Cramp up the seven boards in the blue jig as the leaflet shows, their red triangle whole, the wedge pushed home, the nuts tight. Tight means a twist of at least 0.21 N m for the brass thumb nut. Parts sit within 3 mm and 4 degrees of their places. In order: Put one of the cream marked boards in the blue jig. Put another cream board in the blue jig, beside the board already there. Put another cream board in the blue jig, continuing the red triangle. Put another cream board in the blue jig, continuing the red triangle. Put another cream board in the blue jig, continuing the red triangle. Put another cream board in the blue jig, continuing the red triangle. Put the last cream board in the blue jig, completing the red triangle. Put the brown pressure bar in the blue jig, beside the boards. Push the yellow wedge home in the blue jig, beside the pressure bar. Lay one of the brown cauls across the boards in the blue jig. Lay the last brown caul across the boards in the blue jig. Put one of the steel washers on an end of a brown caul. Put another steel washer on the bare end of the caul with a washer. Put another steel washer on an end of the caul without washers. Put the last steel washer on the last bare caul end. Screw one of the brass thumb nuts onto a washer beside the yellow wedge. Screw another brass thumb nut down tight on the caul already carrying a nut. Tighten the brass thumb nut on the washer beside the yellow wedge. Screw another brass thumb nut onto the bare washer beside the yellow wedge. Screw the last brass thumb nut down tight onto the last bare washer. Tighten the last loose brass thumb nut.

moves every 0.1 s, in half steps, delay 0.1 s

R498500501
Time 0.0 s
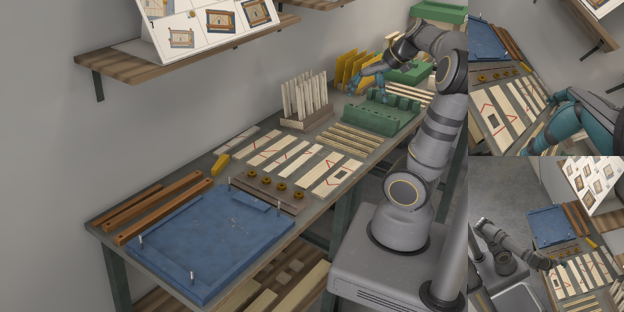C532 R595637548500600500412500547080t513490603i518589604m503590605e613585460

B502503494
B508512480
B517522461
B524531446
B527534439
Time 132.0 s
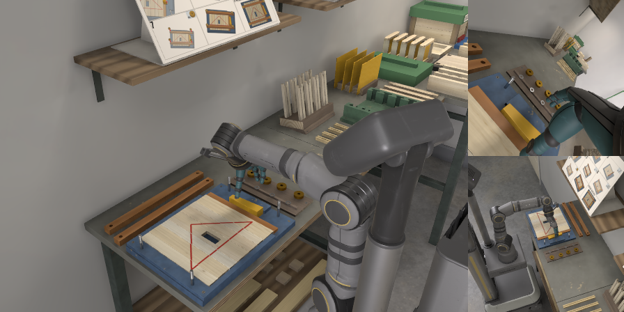C532 R510678494499600496561504579080t513489603i518589604m503589605e555634421

R615500438
R616508437505500497500
R597536449
R571564462e543536435
R542582480
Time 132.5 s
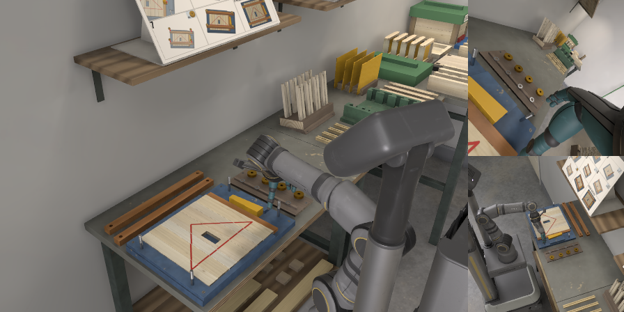C532 R533680482499600500561500579080t513489603i518589604m503589605e568640397

R518580491499502498500
R506566499
R500550500
R499530503
R499516503
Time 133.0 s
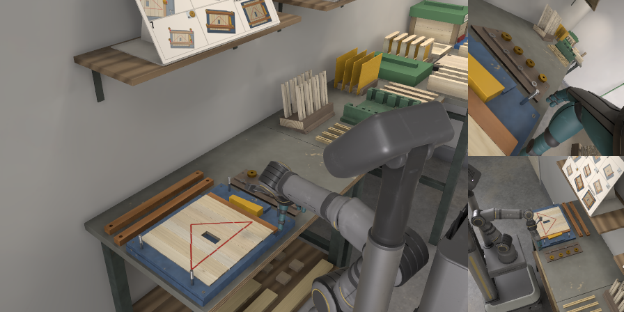C532 R536693480500600500561500579080t513489603i518589604m503589605e569642395

R499506503
hold
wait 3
R496500505
R494500506
R492500507
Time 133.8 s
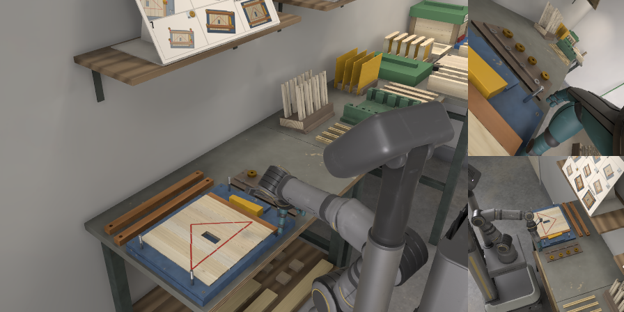C532 R536695480500600500562500579080t513489603i518589604m503589605e569642395

R492500507
R494500506
R496500505
R498500504
hold
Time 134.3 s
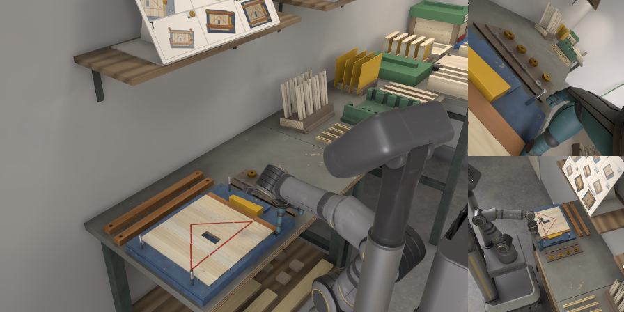C532 R535695481500600500562500579080t513489603i518589604m503589605e568641397

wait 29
R502494499t500507502i500494502m500498500
R503486498t500512502i500487502m500492500
R505466497t500515501i500485501m500488500
R503446498t500511500i500489500m500488500
R501424502t500508499i500491499m500488500
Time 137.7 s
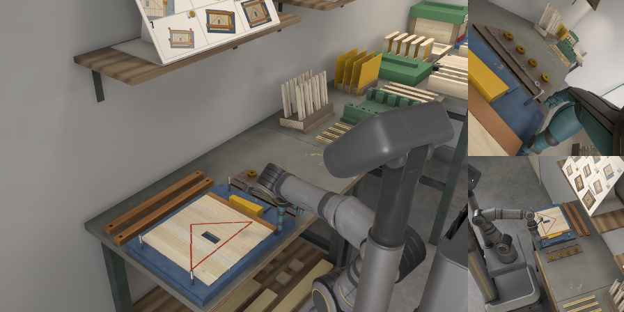C532 R536692481500600500562500579062t513503605i518575606m503579605e569641396

R495414503500498500500t500510500i500489500m500488500
R477426509500490500500t500512500i500489500m500488500
R454448513500480500500i500495500m500493500
R427472518500468500500t500503500i500496500m500495500
R408486522500460500500t500499500i500499500m500499500
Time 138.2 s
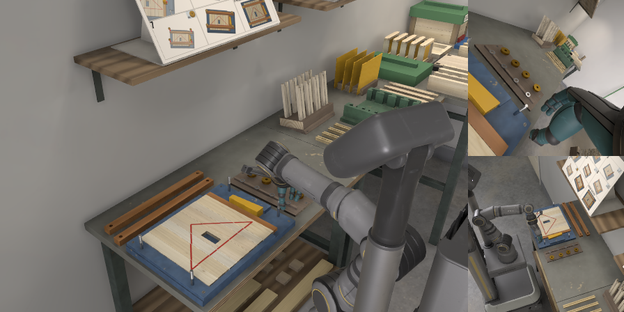C532 R533679481500600500558500581034t513516605i518562605m503564605e568640397

R399494526500454500500t500503499i500496499m500498499
R399498526500452500500t500502500i500499500m500498500
R401498525500450500500t500503500i500498500
R404500523501450502500t500507499i500496500m500497500
R406500522501448502500t499500500i500501500m500499500
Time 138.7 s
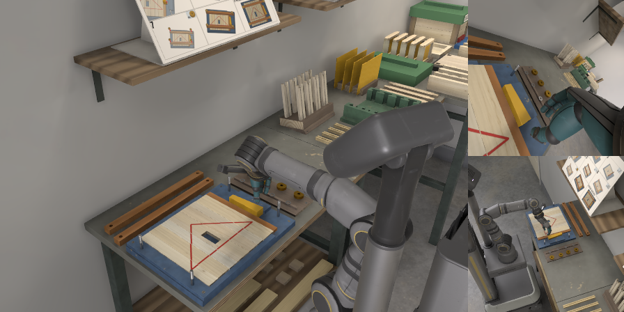C532 R514677486500600500532500595029t513518605i518559605m503561605e565637406

R408500522501448502500t500498500
R408500522501448502500m500501500
R411500523501450502500
R411500523500450500500
R411500523500450500500
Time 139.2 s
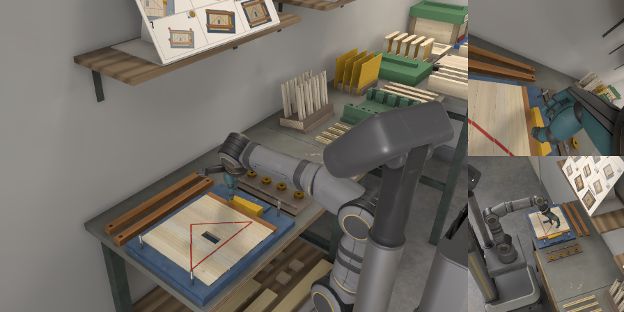C532 R496677490500600500497500600029t513518604i518560605m503560605e561635415

R411500523500448500500
R410500521501448502500
R409500524501450502500
R407500523499450503500
R405504524499450503500
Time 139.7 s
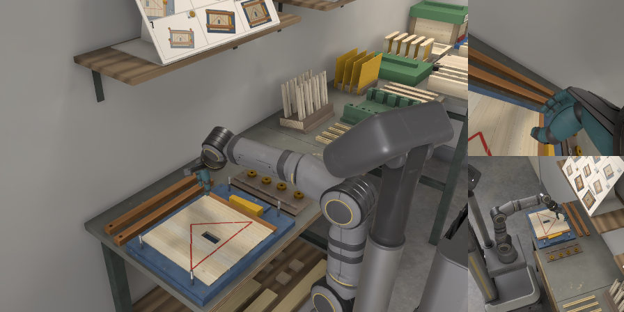C532 R478677494501600500463500593029t513518604i518560605m503560605e554634425

R403508525501450502500
R405518524501452502500
R410532521501454502500
R429548517500460500500
R449558512500468500500
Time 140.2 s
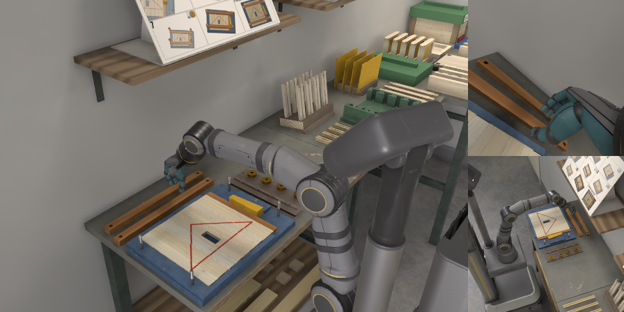C532 R459679498500600500434500575030t513518604i518560605m503560605e543637437

R473556509501480502500
R489546504
R497530502
R500516500
R501506502
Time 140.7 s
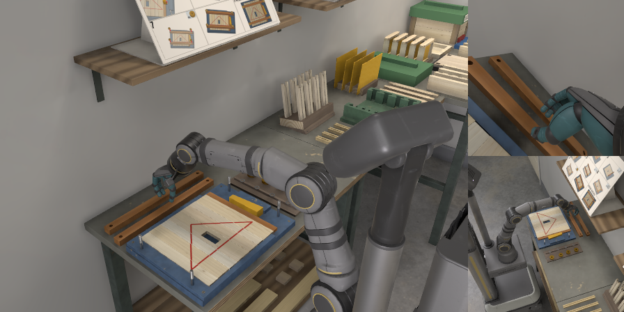C532 R452689500500600501424500565030t513518604i518560605m503560605e540640442

hold
hold
hold
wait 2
R502520499
R503538498497500499500
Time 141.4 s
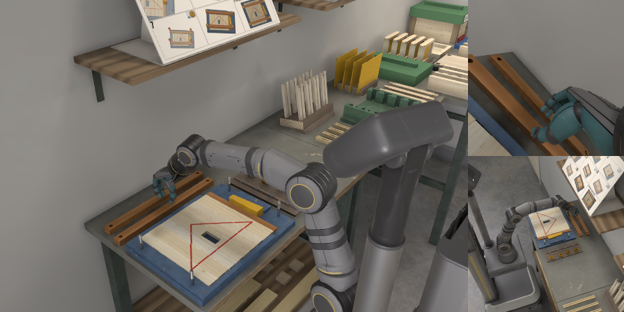C532 R452690500500600501424499565030t513518604i518560605m503560605e540640442

R503550498
R503544501
R501528502
hold
hold
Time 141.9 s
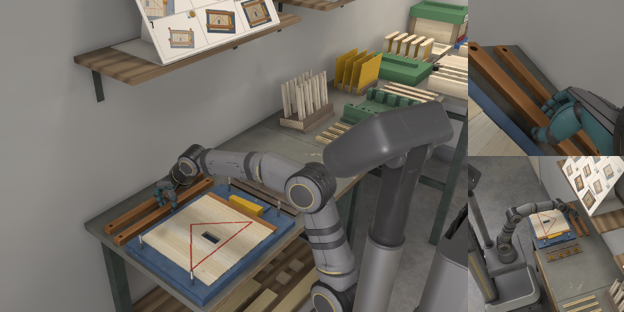C532 R453698500500600500424500565030t513518604i518560605m503560605e540640442

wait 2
Rt500505500i500495500m500495500
hold
Rt500505500i500495500m500495500
Rt500504500i500495500m500495500
Rt500503499i500498499m500499499
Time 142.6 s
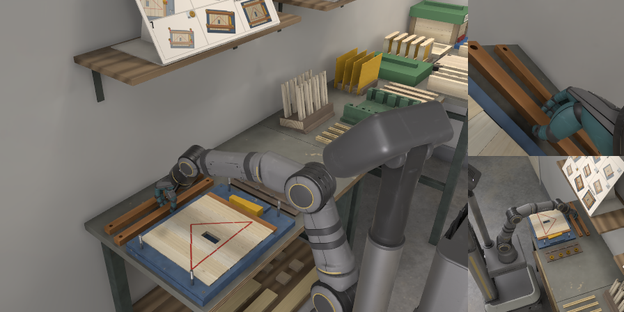C532 R453698500500600500424500565021t513522605i518555606m503555606e539640442

Rt501510497i500495498m500498498
Rt501516495i500492497m500496498
Rt501516495i500491497m500495498
Ri499490497m500494498
Re493500488
Re486498480
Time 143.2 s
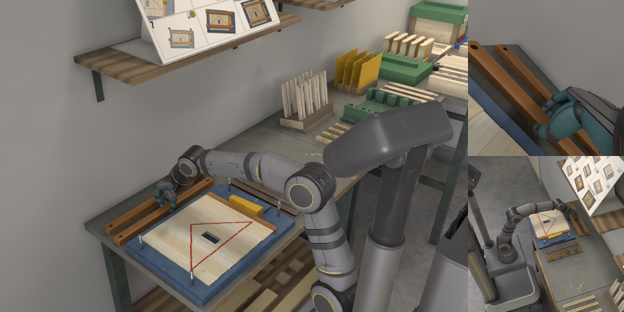C532 R453698500500600500424500565019t513524604i517555605m503556605e539640442

Re482498474
Re482498474
Re482500474
Re480502475
Re479502473
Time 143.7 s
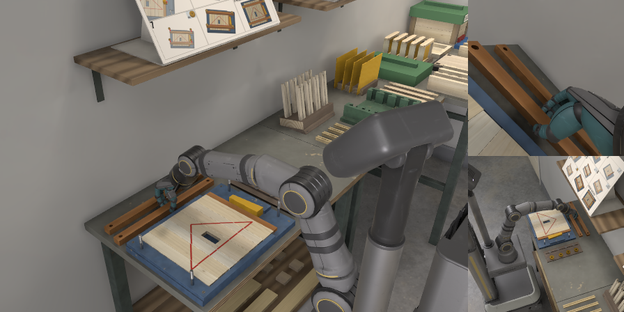C532 R453698500500600499424500565019t513524604i517555605m503556605e536640438

Re479504473
Re476504472
Re476506472
R501476502
R500446500
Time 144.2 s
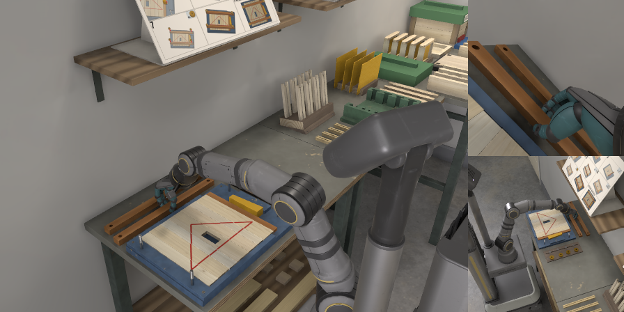C532 R453698500500600499424500565019t513524604i517555605m503556605e532640433

R507410491
R513388476
R528390450
R543408420
R558440398
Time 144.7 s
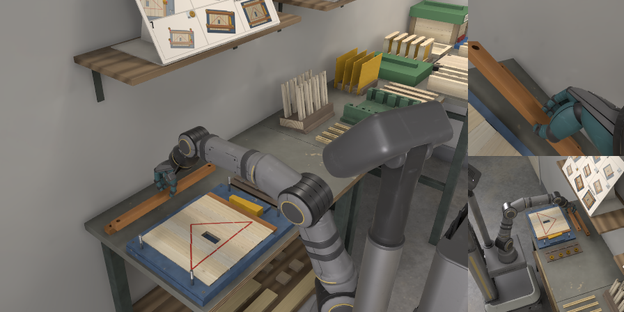C532 R455681495500600500424500565019t513524604i517555605m503556605e535639430

R568468384
R581488382
R591496387
R606498401e654518520
R619498415e649532516
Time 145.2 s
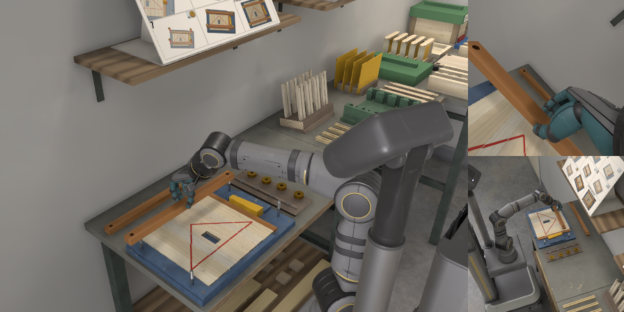C532 R470675473499600500424500565019t513524604i517555605m503556605e561635429

R624500430e642542511
R625502444e629550502
R613504455e612554496
R599508464e594552493
R573512475e569544494
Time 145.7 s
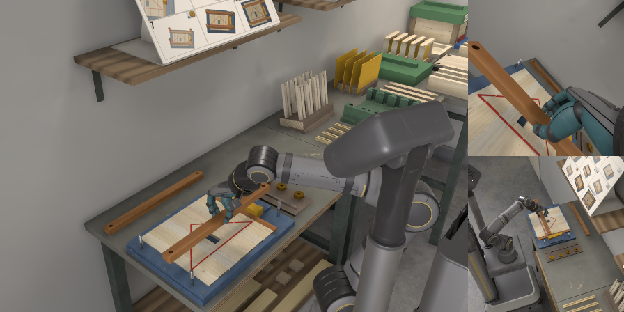C532 R496675460499600500424499565019t513524604i517555605m503556605e593645430

R551516484
R528514492
R512510497
hold
R500502500
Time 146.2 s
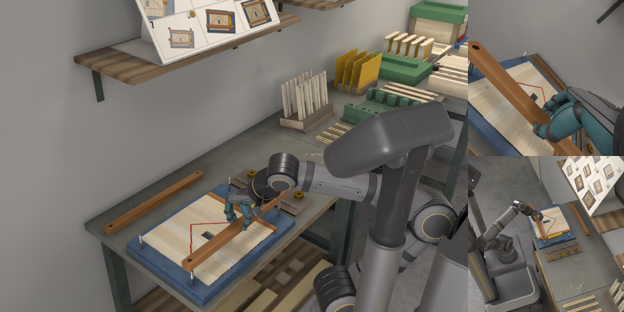C532 R502678457500600500424500565019t513524604i517555605m503556605e599649429

hold
R500500500
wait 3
R499506503
R499514503
R499516503497498499500
R499516503
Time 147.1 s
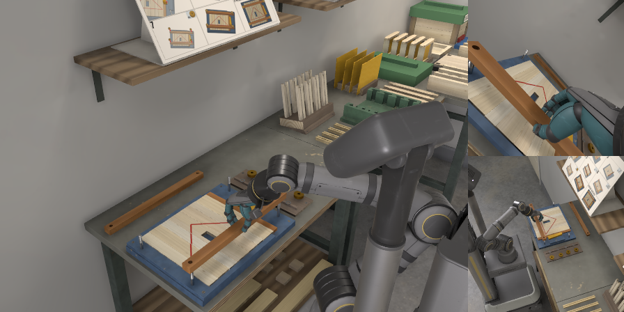C532 R502679457500600500424500565019t513524604i517555605m503556605e599649429

R499512503
R499512503500500500500
hold
Rt500514496
R500502500
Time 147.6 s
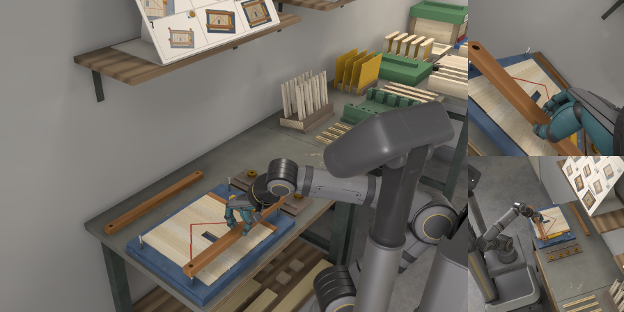C532 R502682457500600499424501565019t513524604i517555605m503556605e600650429

R500502500
hold
hold
R499500503
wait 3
R498508501
R498518501
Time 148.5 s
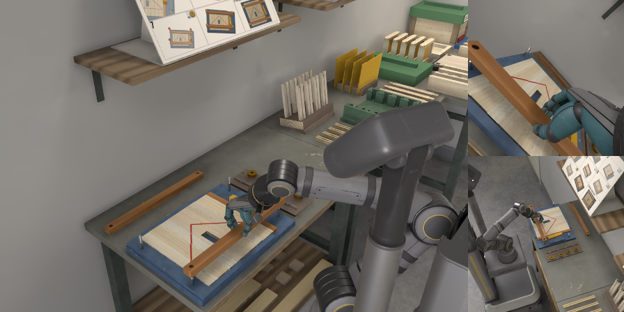C532 R502682457500600499424501565019t512524604i517555605m503556605e600650429

R498528501
R501534502
R501534502
R501532502
R498524501
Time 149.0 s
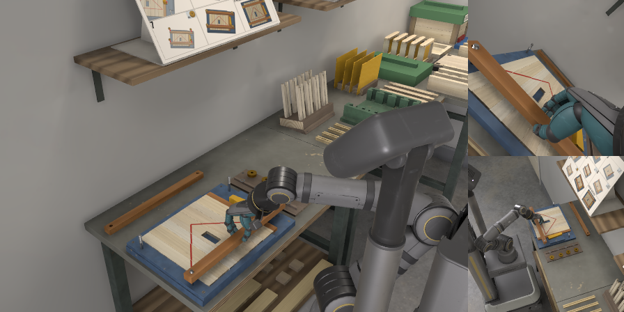C532 R502687457500600499424501565019t512524604i517555605m503556605e601650428

R498518501e503502505
R498510501e502504511
Re505504516
hold
hold
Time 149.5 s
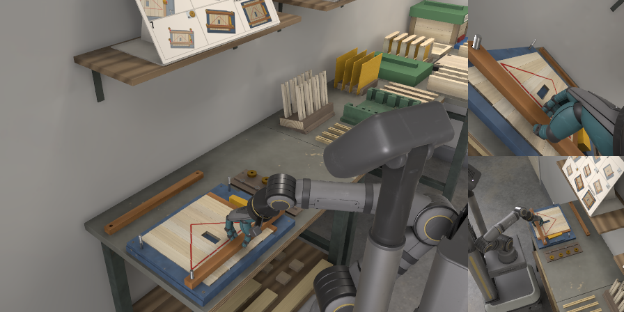C532 R502691457500600499424501565019t512524604i517555605m503556605e601651430

hold
hold
R501500502t500507498i500495499m500497499
Rt499500500i500499500m500499500
Rt500499500i500501500m500501500
R498496501t500499500i500502500m500502500
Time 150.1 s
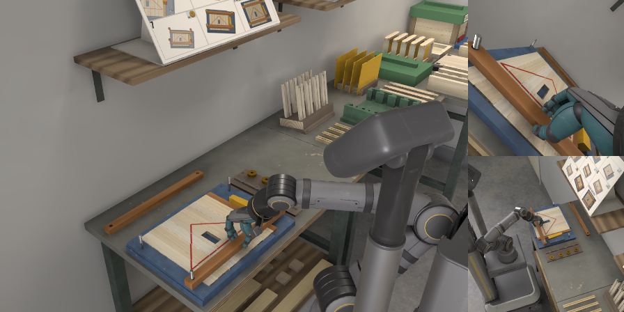C532 R502691457500600499424501565022t512522604i517556605m503556605e601651430

R497474502t500499500i500502500m500503500
R488450503t500498500i500503500m500503500
R458438509t500497500i500502500m500503500
R422442514
R390462519500502500500i500501500
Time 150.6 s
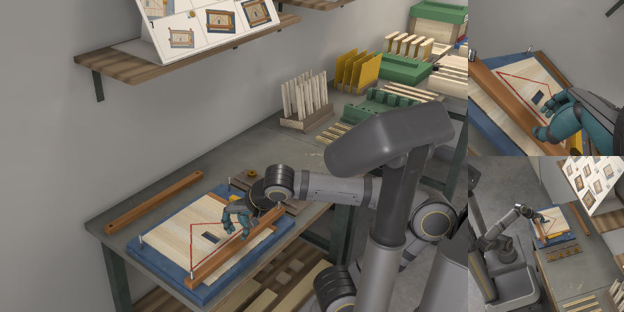C532 R500684458500600499424501565028t512519604i517559605m503560605e599649431

R371480522
R362494527i501501500
R361500532501502502500
R364502546i500501500
R373500560i500501500
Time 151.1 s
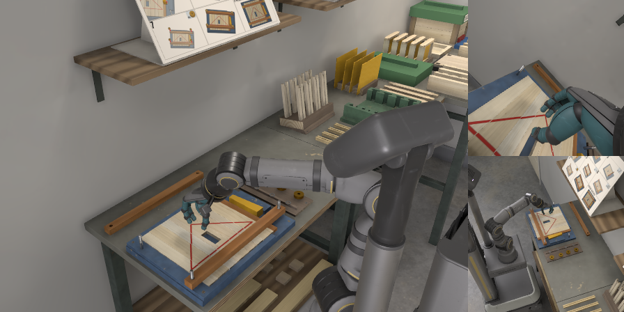C532 R474680462501600499424502565030t512518604i518560605m503561605e575637430

R385500581502502503500
R398500598
R417500615504502502500m501501500
R433500626
R448500636503502501500
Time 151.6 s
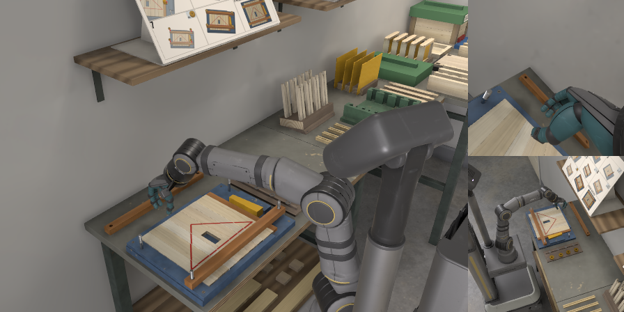C532 R453680479501600499425501566030t512518604i518561605m503561605e545636426

R458500640501502502500
R465504635
R470512625
R479532597
R486548567501502502500
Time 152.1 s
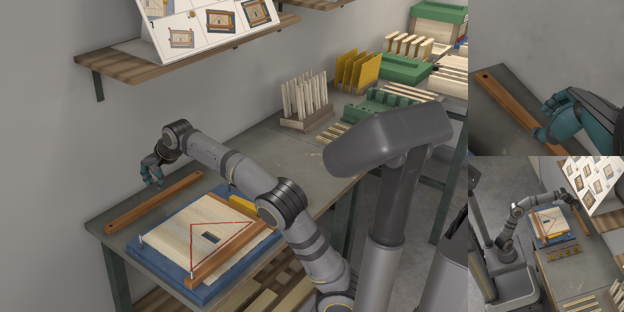C532 R444681505501600500426501567030t512518604i518561605m504562605e524645436

R494552536
R497544518
R500530507
hold
hold
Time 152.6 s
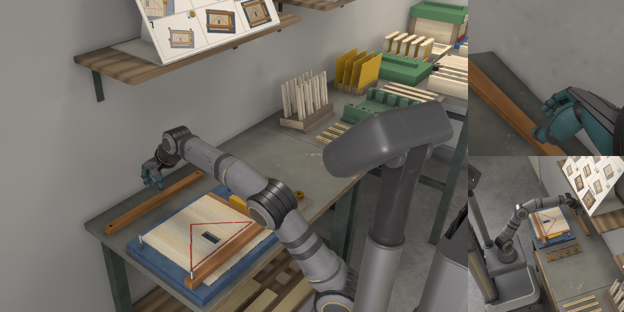C532 R443690511500600500426500568030t512518604i518561605m504562605e520650441

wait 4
R503500501
hold
hold
hold
R507518496500496500500e503494489
R511534491500494500500e509490483
R513546490
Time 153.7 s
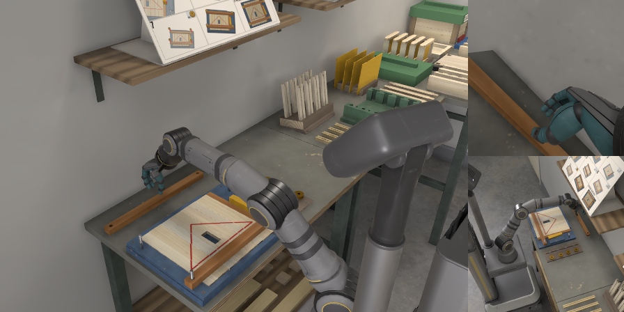C532 R443691511500600500426500567030t512518604i518561605m504562605e520649440

R509542495
R503528498
hold
hold
R501502502
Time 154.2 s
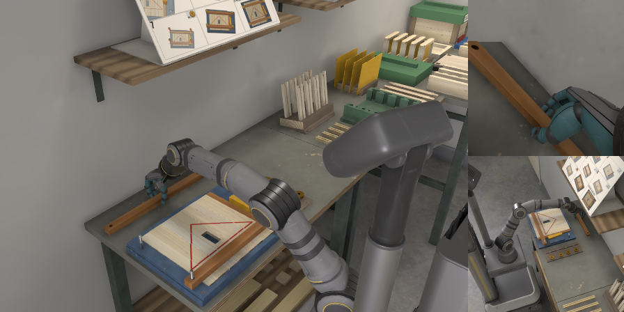C532 R445698510500600500425500566030t512518604i518561605m504562605e521648438

hold
R501500502
Rt501504500i500496500m500495500
hold
Rt500504500i500496500m500495500
Rt500503500i500496500m500495500
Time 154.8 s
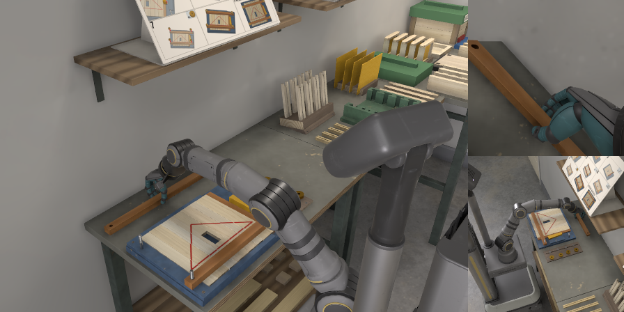C532 R445698510500600500425500566025t513521604i518558605m504558605e521648438

Rt500503500i500496500m499500500
Rt500499500i500499500m500499500
Rt501506499i500497499m500498499
Rt501512497i500493498m500495498
Rt501516495i499491497m500494498
hold
R501484502t501515495i499490497m500494498
R501456502i500490497
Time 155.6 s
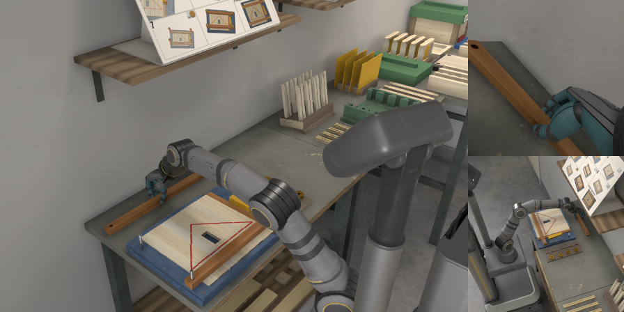C532 R445698510500600500425500566019t513524604i517555605m503556605e521648438

R507420496
R517392485
R537386464
R560398441
R581430421
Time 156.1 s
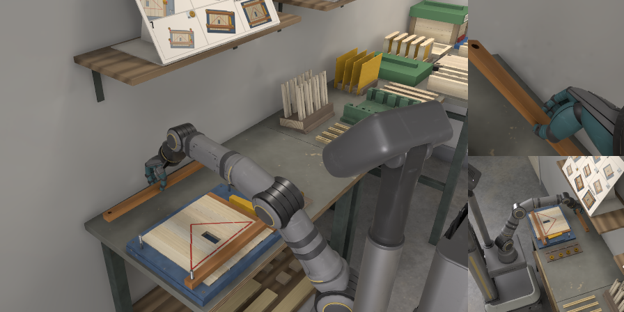C532 R447684508500600500425500566019t513524604i518555605m503556605e523646438

R592460412
R591488415
R582502423
R563512439
R543518455499498498500
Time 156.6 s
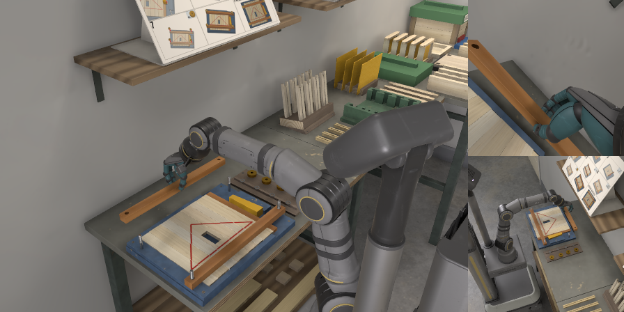C532 R465675491500600501425499566019t513524604i518555605m503556605e551635428

R527518475
hold
R507506496
hold
hold
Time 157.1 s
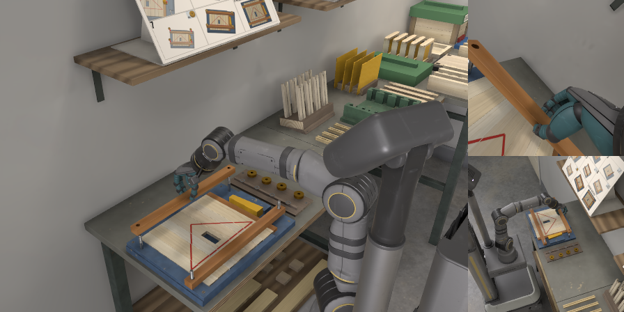C532 R469678486500600501424500565019t513524604i518555605m503556605e556634428

hold
R500500500
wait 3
R501506502
R498512501
R498516501
R498514501
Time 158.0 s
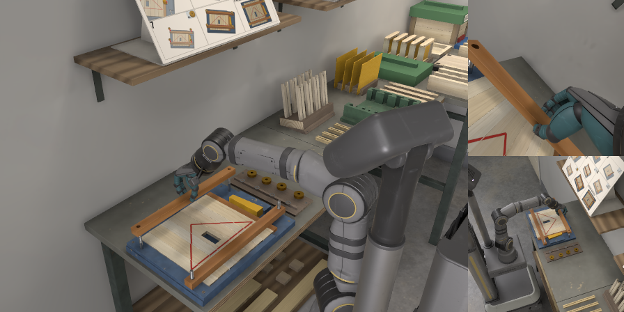C532 R469679486500600500424500565019t513524604i518555605m503556605e556634428

R499514503
R501512502
hold
R500504500
R500502500
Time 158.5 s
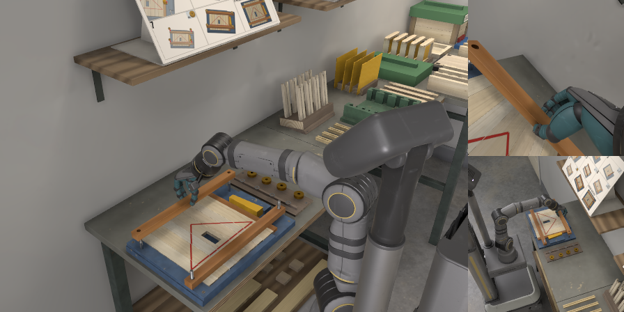C532 R469682486500600500424500565019t513524604i518555605m503556605e556634428

hold
hold
hold
R501508502
R501518502
R501530502
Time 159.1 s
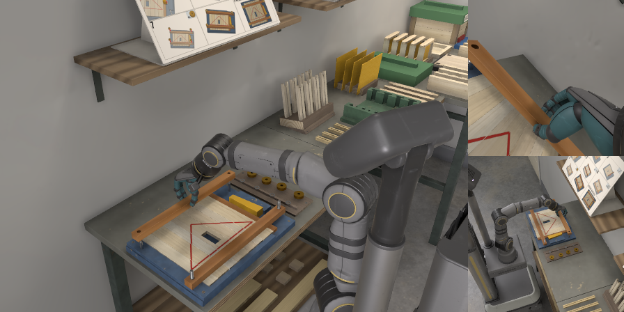C532 R469682486500600500424500565019t513524604i518555605m503556605e556634428

R498536501
R498536501
R500532500
R501524502
R501518502t500514496m501493498
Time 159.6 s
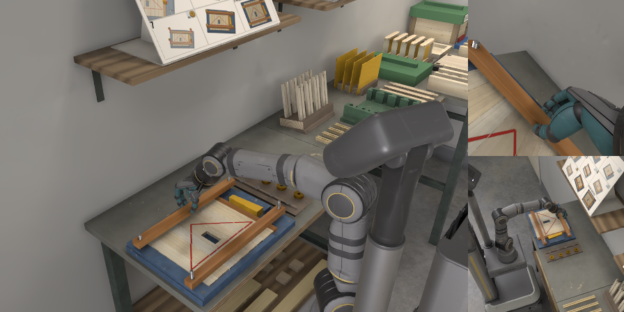C532 R469689486500600500424500565019t513524604i518555605m503556605e556634428

hold
R500506500
hold
hold
hold
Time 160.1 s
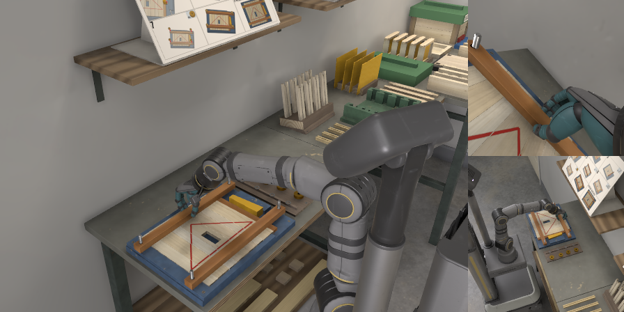C532 R469691486500600500424500565019t512523604i518555605m504555605e556634428

Rt500508498i500495499m500497499
Rt501500500i500499500m500499500
Rt500499500i500501500m500501500
R501496502t500499500i500502500m500502500
R501474502t500498500i500502500m500502500
R499446503t500498500i500503500m500503500
R498426501t500498500i500501500
R498424501i500501500m500502500
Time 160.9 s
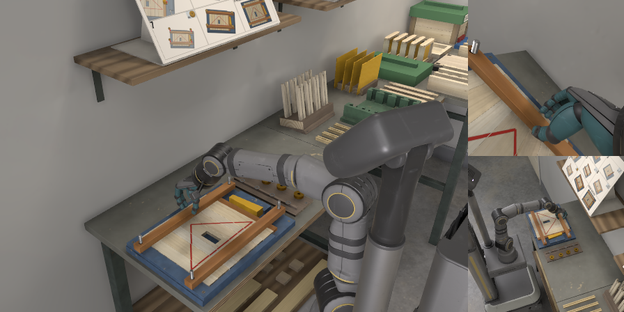C532 R469686486500600500424500565026t512520604i518559605m504559606e556634428

R500444500i500501500
hold
hold
hold
hold
